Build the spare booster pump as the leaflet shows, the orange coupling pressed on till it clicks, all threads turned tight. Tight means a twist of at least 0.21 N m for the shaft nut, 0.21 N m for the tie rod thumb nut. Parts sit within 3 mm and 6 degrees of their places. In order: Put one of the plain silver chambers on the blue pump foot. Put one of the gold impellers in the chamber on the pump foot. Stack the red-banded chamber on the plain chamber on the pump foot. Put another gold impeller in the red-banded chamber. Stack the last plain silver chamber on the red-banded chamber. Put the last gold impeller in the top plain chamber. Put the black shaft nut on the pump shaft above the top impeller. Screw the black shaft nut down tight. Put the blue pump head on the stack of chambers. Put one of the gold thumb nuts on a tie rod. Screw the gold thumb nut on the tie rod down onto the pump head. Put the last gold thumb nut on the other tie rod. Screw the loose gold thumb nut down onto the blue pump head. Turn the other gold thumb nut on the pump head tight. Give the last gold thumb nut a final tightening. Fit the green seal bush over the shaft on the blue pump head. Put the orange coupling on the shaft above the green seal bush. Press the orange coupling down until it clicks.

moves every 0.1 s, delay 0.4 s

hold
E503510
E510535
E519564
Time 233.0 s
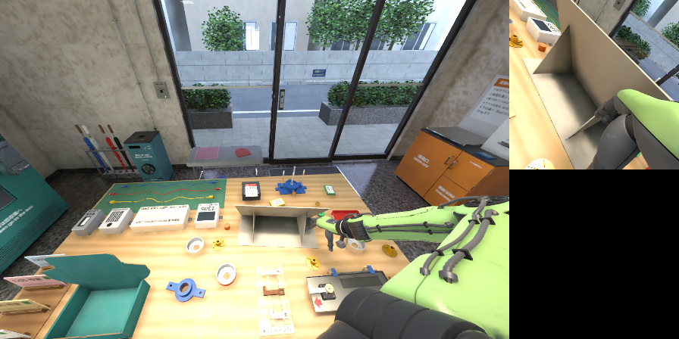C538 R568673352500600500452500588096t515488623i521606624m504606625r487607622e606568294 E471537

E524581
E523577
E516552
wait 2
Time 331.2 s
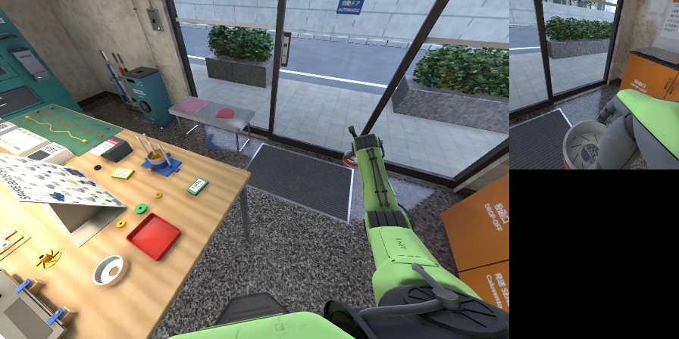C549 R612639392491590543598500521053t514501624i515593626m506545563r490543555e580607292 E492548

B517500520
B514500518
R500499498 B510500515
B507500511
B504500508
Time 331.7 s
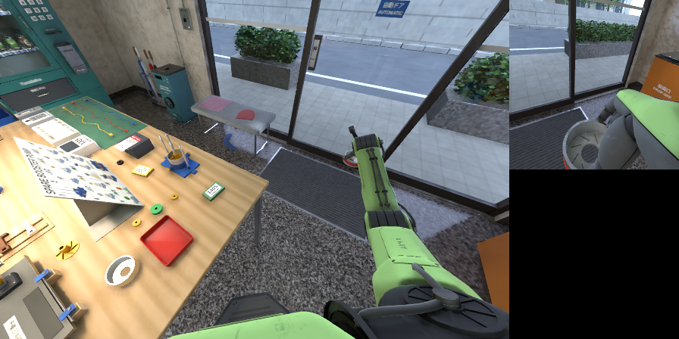C549 R612639392491590543598500520053t514501624i515593626m506545563r490543555e580607292 E492548

B502500505
R499498500 B500500509
B500500519
B500500531
R498499501 B500500541
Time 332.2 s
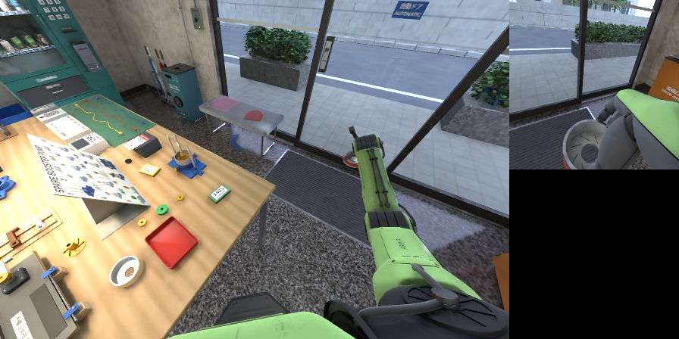C549 R612639391491590543598500520053t514501624i515593626m506545563r490543555e580607292 E492548

R498499501 B500500550
B500500558
B500500564
R499498500 B499500570
R498498500 B499500574
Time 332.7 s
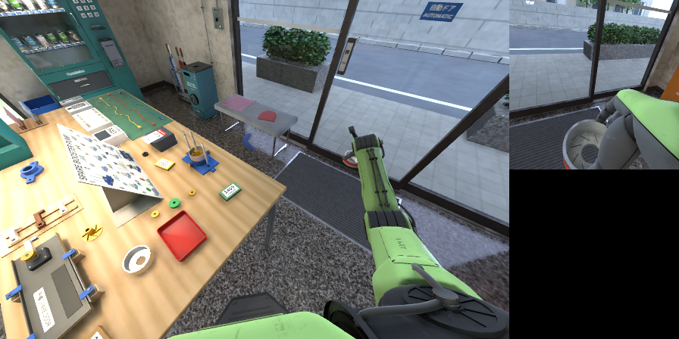C549 R612639392491590543598500521053t514501624i515593626m506545563r490543555e580607293 E492548

B500500577
B500500578
B500500578
B500500576
B500500572
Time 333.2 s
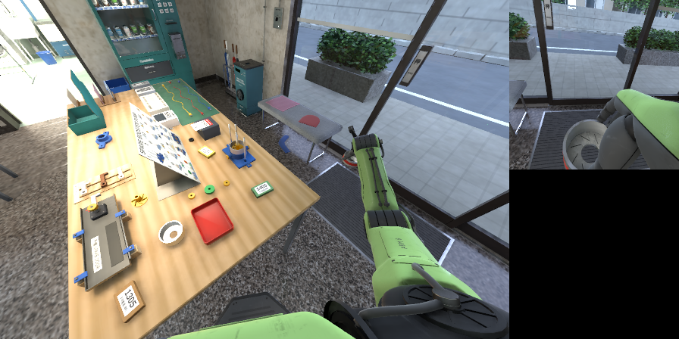C548 R612639392491590543598500521053t514501624i515593626m506545563r490543555e580607293 E492548

B499500567
B499500561
R500499499 B499500553
B500500543
B500500533
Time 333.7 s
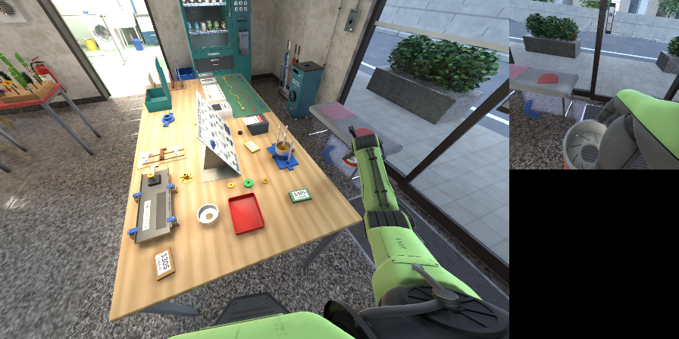C549 R612639392491590543598500521053t514501624i515593626m506545563r490543555e580607293 E492548

R501499500 B500500523
B500500512
R501498499
hold
hold
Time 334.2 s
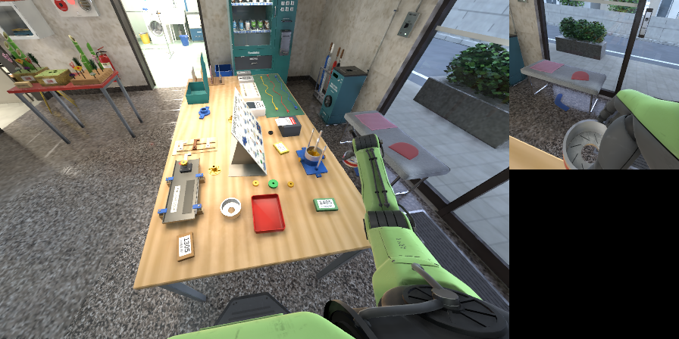C549 R612639392491590543598500521053t514501624i515593626m506545563r490543555e580607292 E492548

hold
hold
R498488500
R495477501
R487467505500498500500
R479462509500496500500
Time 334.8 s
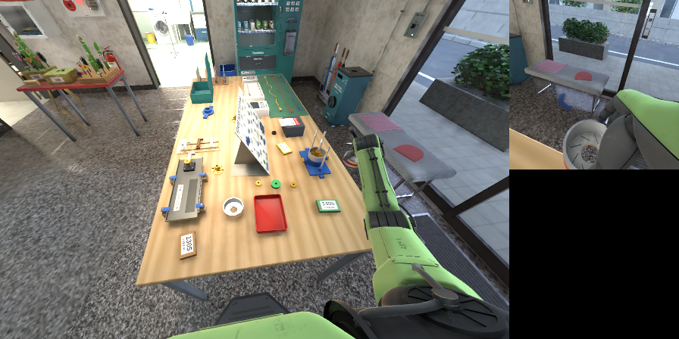C548 R612639392491590543598500520053t514501624i515593626m506545563r490543555e580607293 E492548

R474459512500494500500
R472460513500492500500
R470462514500491500500
R467465515500490500500
R463471517500488500500
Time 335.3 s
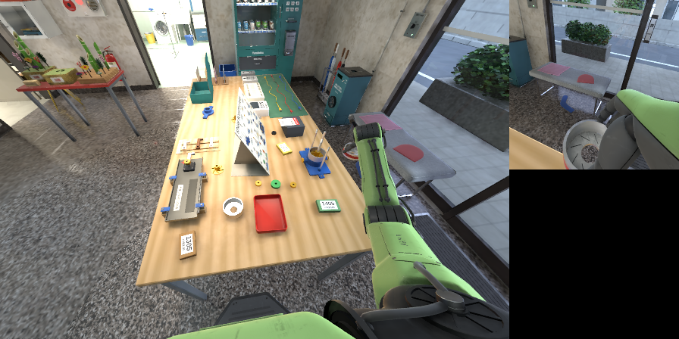C548 R606624395489590543597500524053t514501624i515593626m506545563r490543555e578603298 E492548

R461477518500487500500
R463483518500488500500
R469490515500490500500
R481503509500494500500
R492516503
